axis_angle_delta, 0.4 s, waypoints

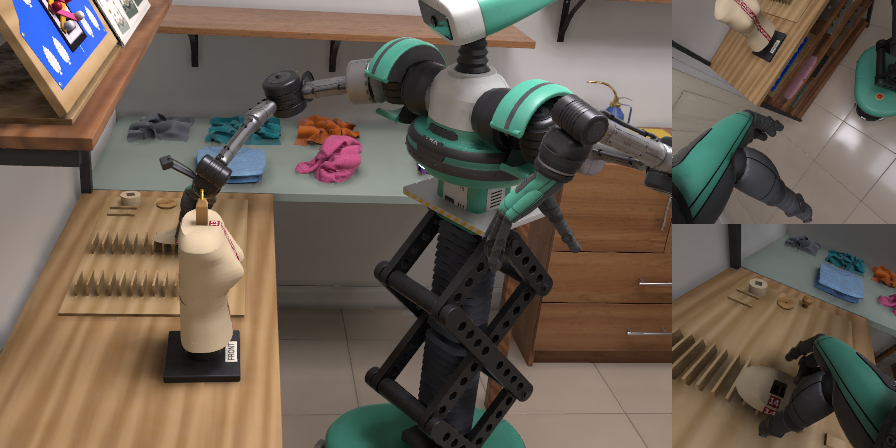R 504 -418 71, 31 -17 -94, -50 -87 -1, 59, tips 15 -4 125, 15 97 125, 6 43 74, -10 40 66, -22 39 60. L 338 494 362, -23 27 -93, -60 72 36, 96, tips 15 12 123, 21 -106 124, 4 -106 125, -13 -107 122, -28 -104 102. Base. Camera 1272 1248 910, -54 -73 -41, -82 57 6

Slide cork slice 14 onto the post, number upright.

right position: -0.2 0.1 -2.8; rotation: -0.86 0.11 0.49 0.1; gripper: 5.9; thumb: 0.0 0.0 0.0; index: 0.0 0.0 0.0; middle: 0.0 0.0 0.0; ring: 0.0 0.0 0.0; little: 0.0 0.0 0.0
left position: 0.0 0.0 0.0
base: 0.0 0.0 0.0
